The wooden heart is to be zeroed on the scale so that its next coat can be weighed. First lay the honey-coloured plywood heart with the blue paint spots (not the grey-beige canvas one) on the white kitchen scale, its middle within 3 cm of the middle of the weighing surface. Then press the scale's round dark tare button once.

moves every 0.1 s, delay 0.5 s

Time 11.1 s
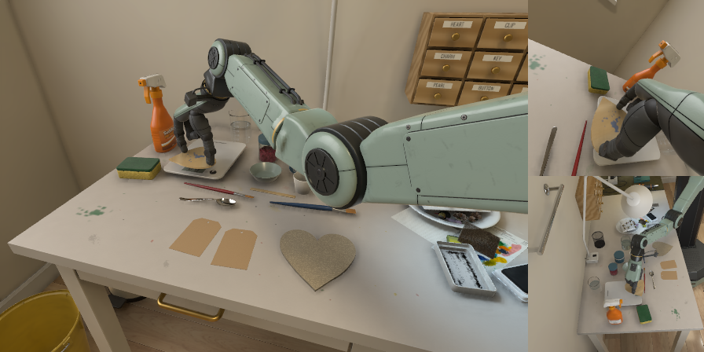C531 R458583422500600499427501569057t520504649i519607650m508554576r486552567e528542334

R503517509502504500500
R500512503
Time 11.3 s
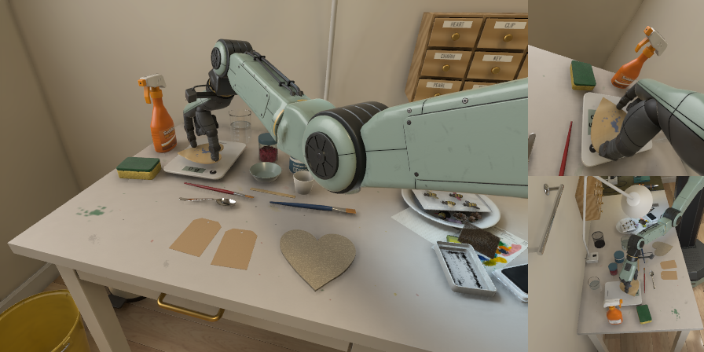C531 R461584430500600499437501578057t520504649i519607650m508554576r486552567e528537337

R499506500
hold
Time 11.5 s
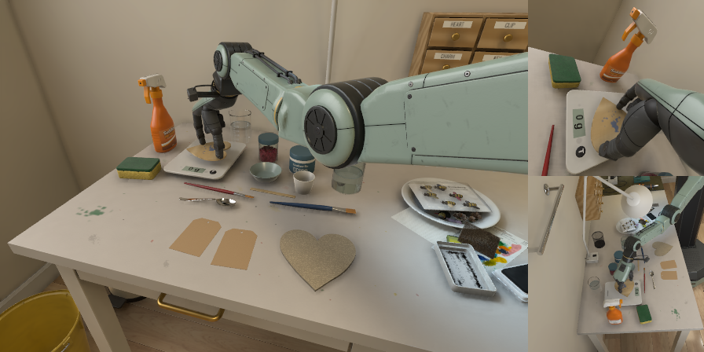C531 R464587436500600498445501583057t520504649i519607650m508554576r486552567e527530340

R500502499
hold
